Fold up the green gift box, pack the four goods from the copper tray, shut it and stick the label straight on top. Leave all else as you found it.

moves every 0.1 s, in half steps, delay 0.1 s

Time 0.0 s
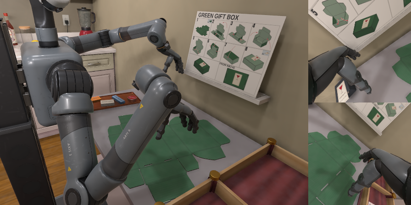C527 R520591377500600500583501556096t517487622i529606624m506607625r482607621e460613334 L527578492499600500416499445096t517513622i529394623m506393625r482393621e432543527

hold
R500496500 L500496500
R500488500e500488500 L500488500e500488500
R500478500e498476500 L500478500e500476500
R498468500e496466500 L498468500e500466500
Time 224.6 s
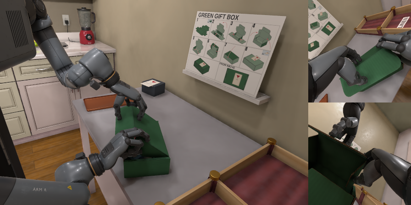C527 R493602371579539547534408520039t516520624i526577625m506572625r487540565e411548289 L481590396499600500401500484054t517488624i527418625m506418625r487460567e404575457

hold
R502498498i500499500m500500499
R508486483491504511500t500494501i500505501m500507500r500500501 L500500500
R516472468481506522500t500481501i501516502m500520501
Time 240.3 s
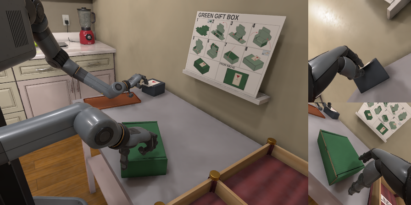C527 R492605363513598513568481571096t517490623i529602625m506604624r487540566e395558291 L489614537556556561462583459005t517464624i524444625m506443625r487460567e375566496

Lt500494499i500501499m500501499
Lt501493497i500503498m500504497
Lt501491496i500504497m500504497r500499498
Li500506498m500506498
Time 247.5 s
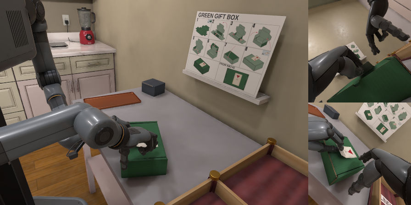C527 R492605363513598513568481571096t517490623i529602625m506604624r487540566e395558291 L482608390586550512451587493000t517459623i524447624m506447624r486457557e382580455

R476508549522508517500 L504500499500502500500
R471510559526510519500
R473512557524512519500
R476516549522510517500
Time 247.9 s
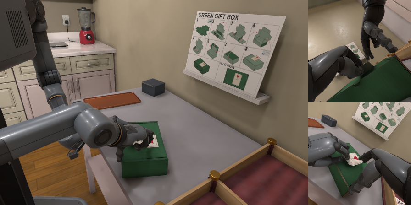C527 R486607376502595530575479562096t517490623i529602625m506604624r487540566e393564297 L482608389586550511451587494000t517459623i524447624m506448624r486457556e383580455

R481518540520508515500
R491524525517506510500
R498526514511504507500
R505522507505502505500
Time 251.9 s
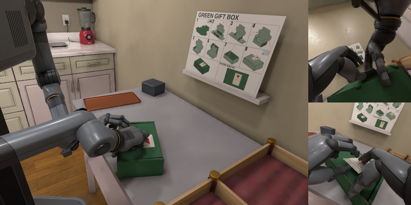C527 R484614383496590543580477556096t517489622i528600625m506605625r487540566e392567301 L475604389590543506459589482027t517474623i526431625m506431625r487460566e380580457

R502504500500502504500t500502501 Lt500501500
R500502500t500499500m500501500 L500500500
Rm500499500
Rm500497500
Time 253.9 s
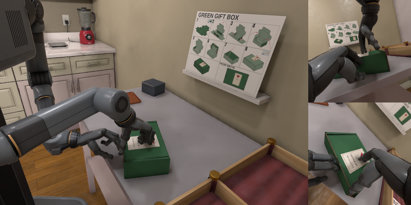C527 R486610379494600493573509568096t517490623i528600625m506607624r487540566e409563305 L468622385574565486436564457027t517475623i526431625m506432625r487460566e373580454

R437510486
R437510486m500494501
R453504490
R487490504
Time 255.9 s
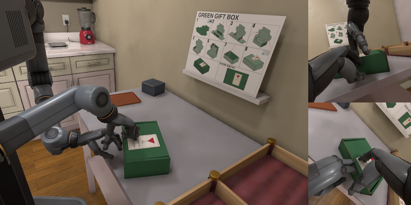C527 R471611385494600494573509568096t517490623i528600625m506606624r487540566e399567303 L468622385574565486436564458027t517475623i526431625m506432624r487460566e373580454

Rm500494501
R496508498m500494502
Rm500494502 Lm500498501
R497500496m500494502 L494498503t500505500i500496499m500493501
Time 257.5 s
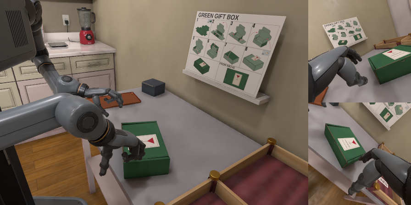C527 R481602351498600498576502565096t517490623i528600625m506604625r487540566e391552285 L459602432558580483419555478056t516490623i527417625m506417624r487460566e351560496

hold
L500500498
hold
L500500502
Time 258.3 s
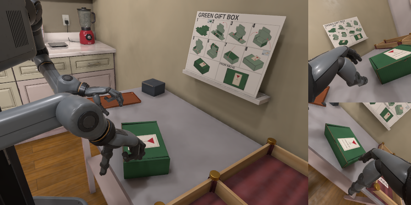C527 R481602351498600498576502565096t517490623i528600625m506604625r487540566e391553285 L459602432559579484419555477056t516490623i527417625m506417624r487460566e350559497

hold
hold
hold
hold
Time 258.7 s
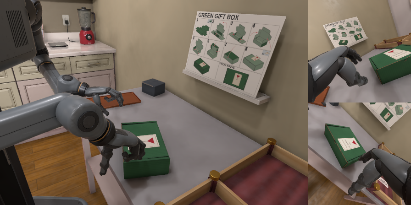C527 R481602351498600498576502565096t517490623i528600625m506604625r487540566e391553285 L459602432559579484419555477056t516490623i527417625m506417624r487460566e350559497

hold
hold
hold
hold
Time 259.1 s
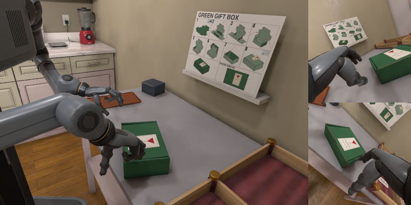C527 R481602351498600498576502565096t517490623i528600625m506604625r487540566e391553285 L459602432559579484419555477056t516490623i527417625m506417624r487460566e350559497

done
